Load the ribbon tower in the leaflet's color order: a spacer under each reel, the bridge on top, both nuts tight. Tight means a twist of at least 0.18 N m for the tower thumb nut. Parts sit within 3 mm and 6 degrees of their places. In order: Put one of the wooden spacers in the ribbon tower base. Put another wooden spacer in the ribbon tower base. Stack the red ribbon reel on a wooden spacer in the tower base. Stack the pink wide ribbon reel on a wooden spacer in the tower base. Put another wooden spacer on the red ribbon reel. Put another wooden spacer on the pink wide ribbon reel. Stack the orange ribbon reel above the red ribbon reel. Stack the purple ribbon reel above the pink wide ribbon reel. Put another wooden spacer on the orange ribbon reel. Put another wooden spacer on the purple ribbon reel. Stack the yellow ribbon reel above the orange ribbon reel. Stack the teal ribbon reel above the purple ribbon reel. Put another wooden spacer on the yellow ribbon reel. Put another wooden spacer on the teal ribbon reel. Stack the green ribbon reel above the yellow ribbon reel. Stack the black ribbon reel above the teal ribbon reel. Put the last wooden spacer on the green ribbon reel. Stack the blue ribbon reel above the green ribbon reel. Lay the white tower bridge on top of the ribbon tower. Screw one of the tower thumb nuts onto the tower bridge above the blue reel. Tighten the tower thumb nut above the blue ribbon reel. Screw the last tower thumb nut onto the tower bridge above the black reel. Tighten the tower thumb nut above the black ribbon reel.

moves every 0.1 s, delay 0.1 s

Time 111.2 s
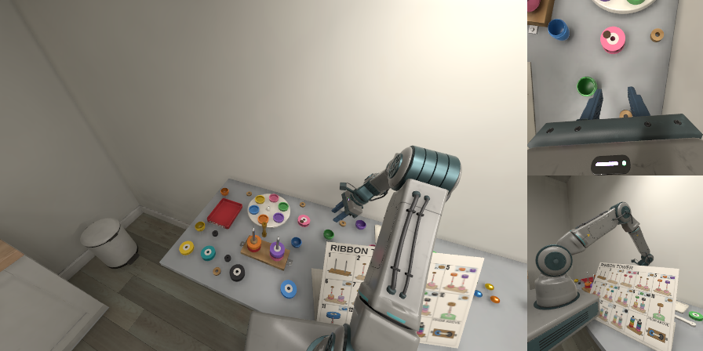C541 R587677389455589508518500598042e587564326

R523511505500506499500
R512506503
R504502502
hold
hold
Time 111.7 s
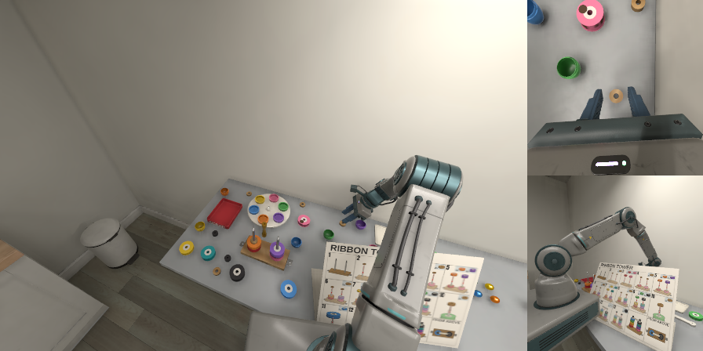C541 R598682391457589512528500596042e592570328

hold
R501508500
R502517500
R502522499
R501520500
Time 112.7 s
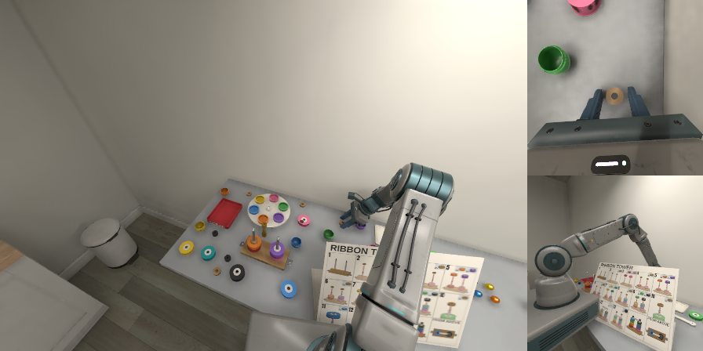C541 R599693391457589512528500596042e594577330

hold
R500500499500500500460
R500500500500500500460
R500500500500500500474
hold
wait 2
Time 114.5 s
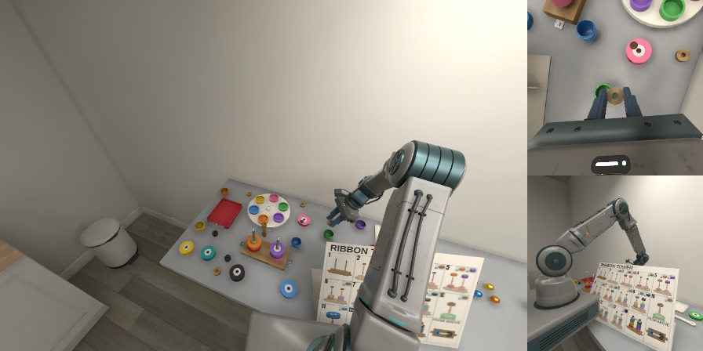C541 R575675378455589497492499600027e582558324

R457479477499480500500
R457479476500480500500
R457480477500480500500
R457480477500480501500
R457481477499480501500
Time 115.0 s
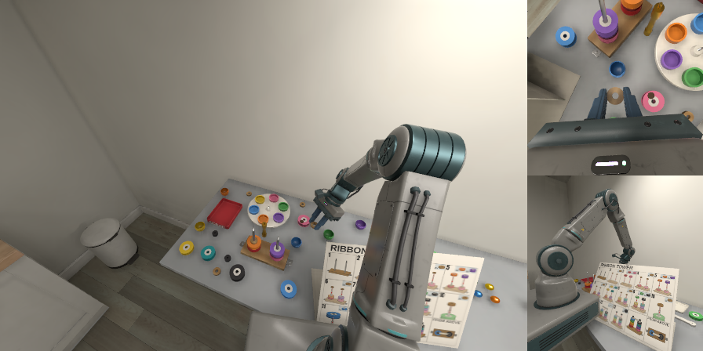C541 R553664367459589481458500591027e569547318

R457482477499480500500
R457483477500480500500
R457484478500481500500
R458485477500481500500
R462489480500482500500
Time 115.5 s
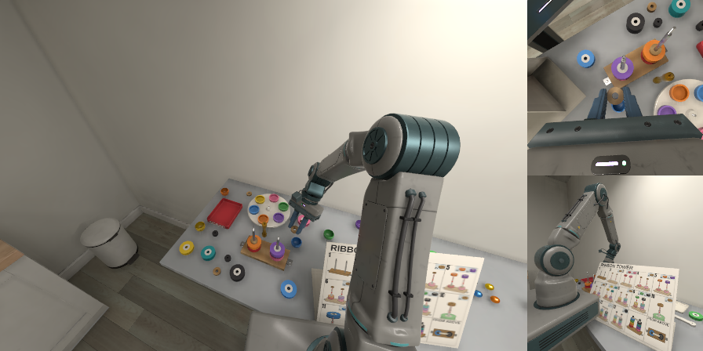C541 R531655355468589468430500571027e558540313

R469496484500485500500e489498498
R479500490499490501500
R490503495
hold
R500502499500500500500
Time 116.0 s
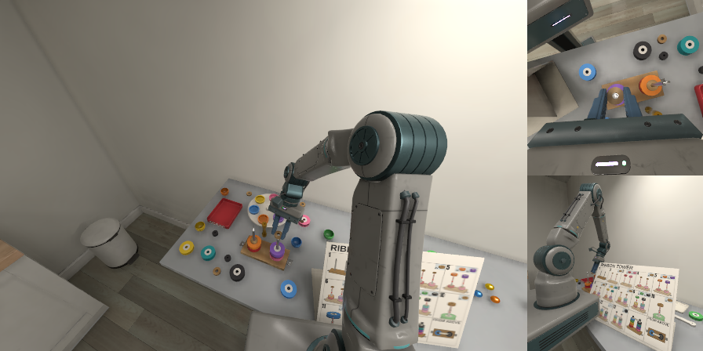C541 R518653348475589462416500554027e552538311

hold
R500500500
hold
R500500501
R501502501
R502504502
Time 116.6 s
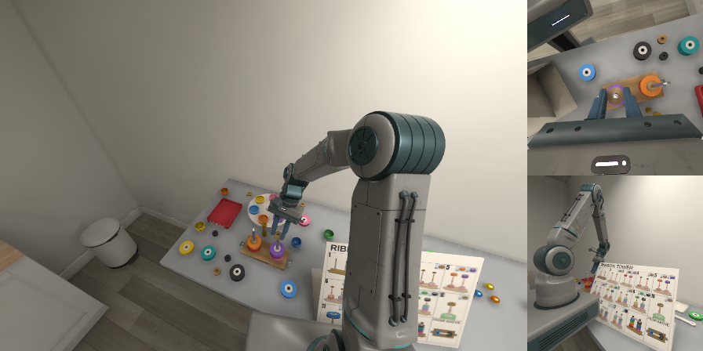C541 R517653348475589462416500554027e552538312

R501505501
R501506501
R500506500
R500505500
R500505499
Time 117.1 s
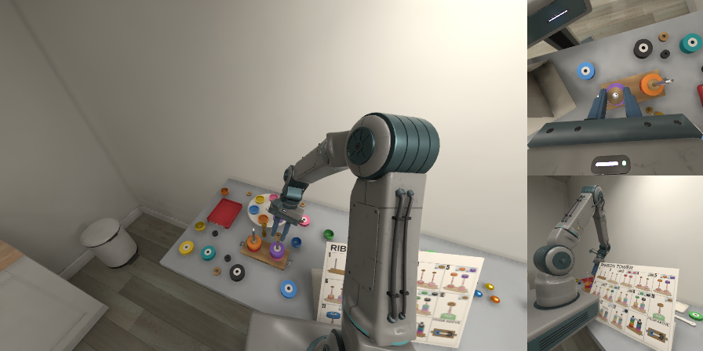C541 R518656348475589461416500554027e552540314

R500505499
R500505500
R500505500
R500505500
R500504500
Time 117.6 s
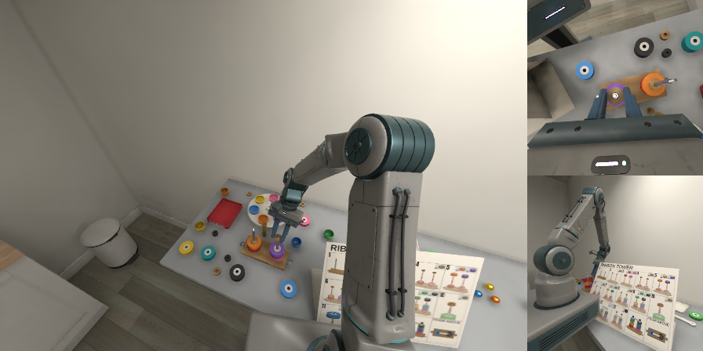C541 R518658348475589461416500554027e552541315

R501504500
R501503500
R500502500
hold
hold
hold
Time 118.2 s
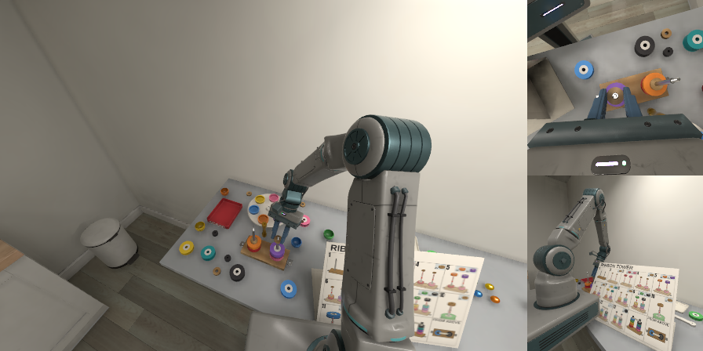C541 R518660348475589461416500554027e552542316

R500506500
R500513500
R500521500
R500524499
R500524499
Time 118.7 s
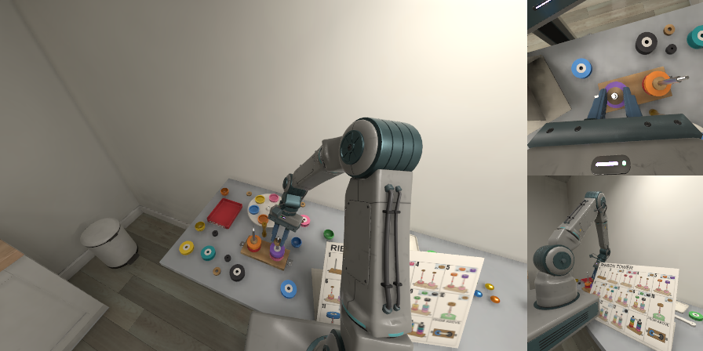C541 R518666348475589461416500554027e553544319

R500522500
R500516500
R500511500
hold
hold
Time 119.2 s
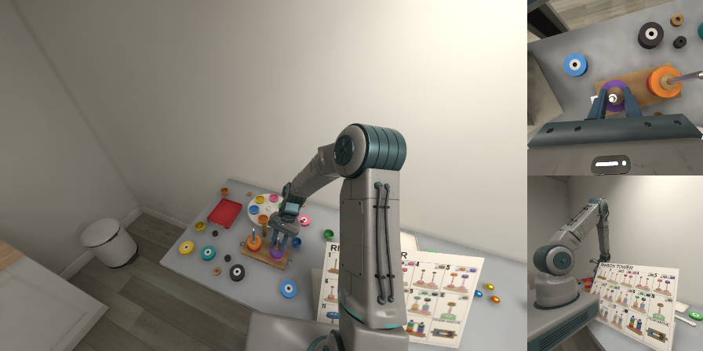C541 R518675348475589461416500554027e553550325

hold
R500500500500500500540
R500500500500500500540
R500500500500500500540
R501500500500500500513
hold
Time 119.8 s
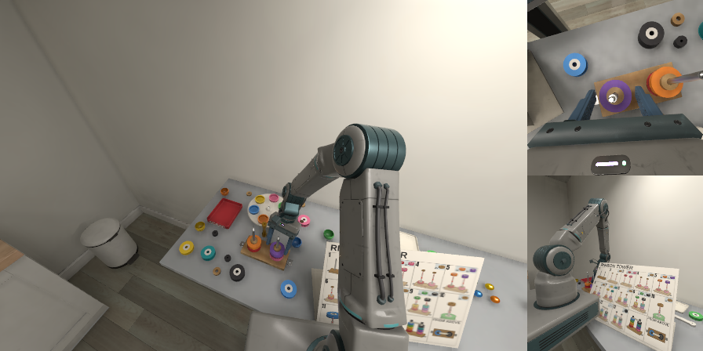C541 R518675348475589461416500554067e553550325

hold
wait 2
R500495500
R499486499
R497474498
R492463497
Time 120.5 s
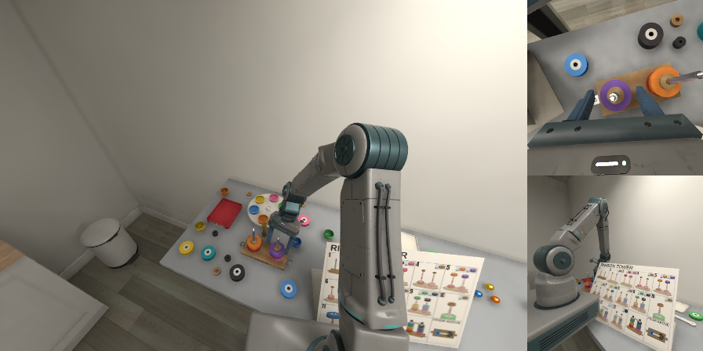C541 R518674348475589461416500554070e553549324

R483459498
R472462499
R461472501
R452482503500499500500
R446492504
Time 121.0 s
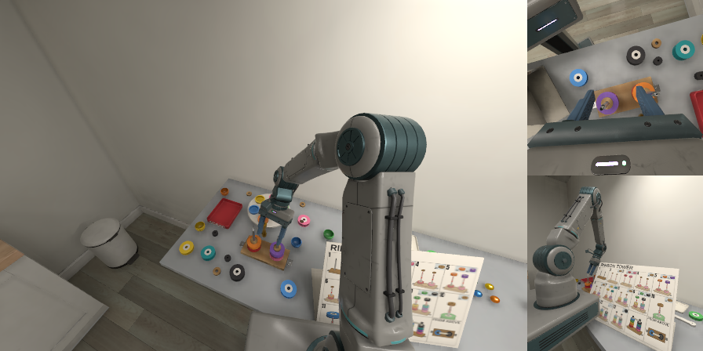C541 R507655348475589462416500554070e547540314

R444500505
R444507506
R445511507
R446515506
R447517506
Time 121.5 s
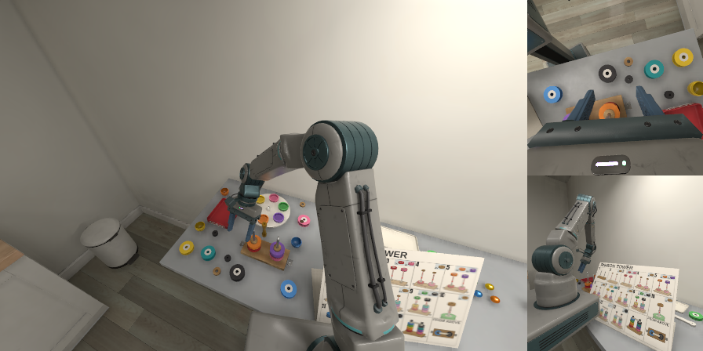C541 R479655350476589461415500553070e534546320

R447519507501499500500
R448521508
R449523508
R450524508
R450525508e468538513
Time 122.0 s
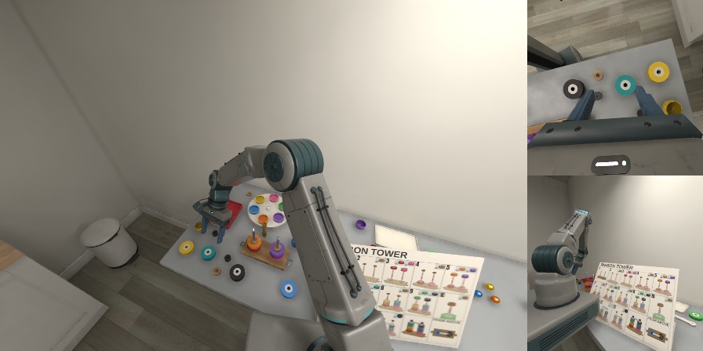C541 R453665353477589461415500552070e518560328

R450526507
R453527508
R458526508
R468522506
R480515504500500501500
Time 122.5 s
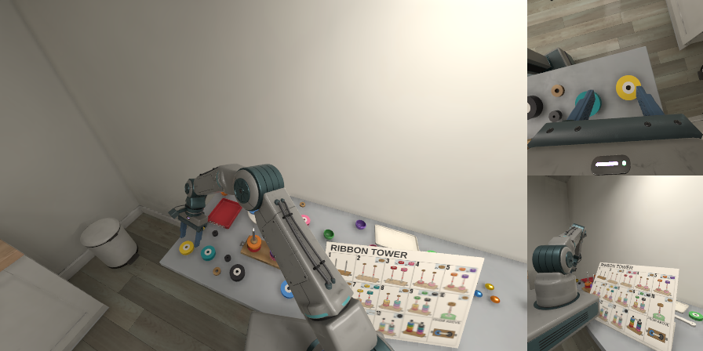C541 R430676357477589461415501552070e501580332

R491508503
hold
hold
R500499500
hold
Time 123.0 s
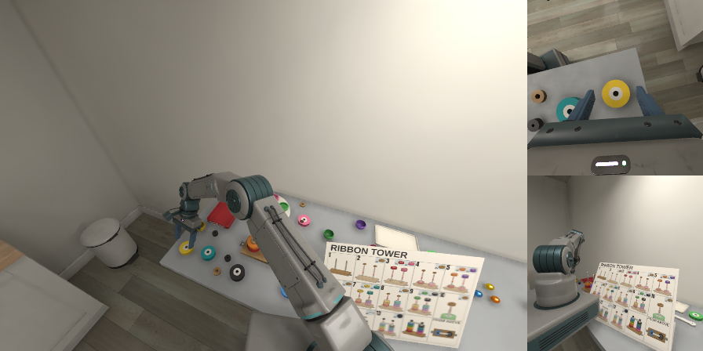C541 R423682358476589461415500552070e497587333

R500501500
R500508499
R500517499
R500521499
R500520500
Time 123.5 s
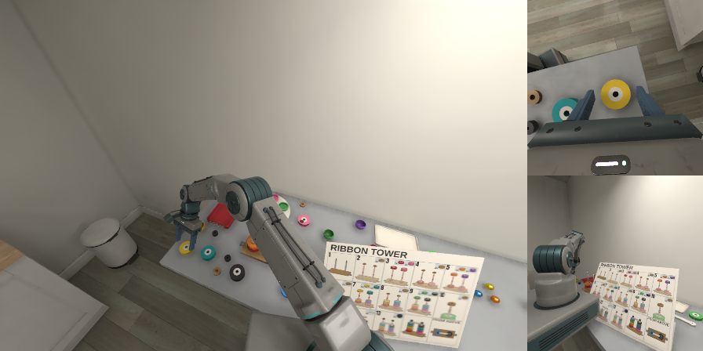C541 R423686358476589461415500552070e496589333

R500515500
R500511500
hold
hold
R501500500
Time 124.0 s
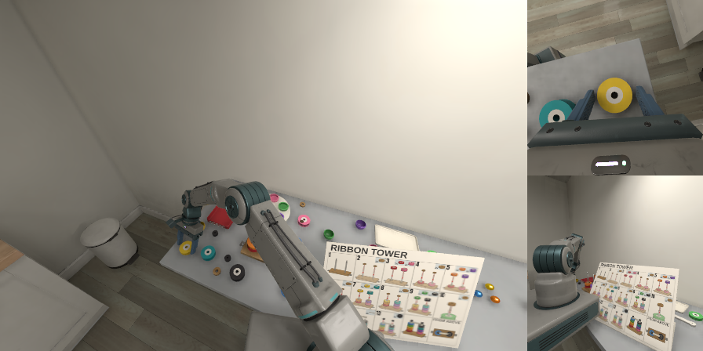C541 R422692358476589461415500552070e495594334

hold
hold
R500499500500500500460
R500499500500500500460
R500500500500500500460
R500500500500500500490
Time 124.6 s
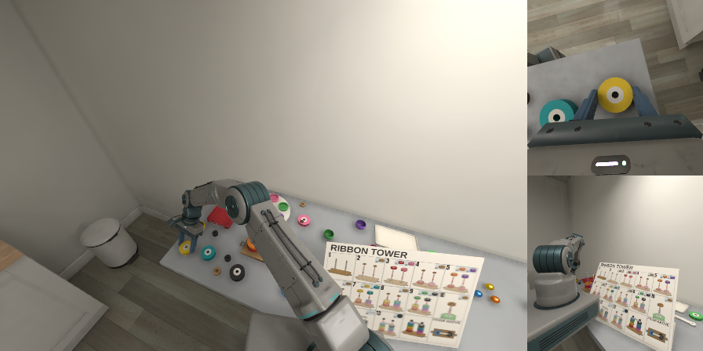C541 R423692358476589461415500552057e495593334

R500500500500500500490
R500500500500500500490
R501497500
R501491500
R508482500500496500500
R521474500500491500500
R535469500500486500500
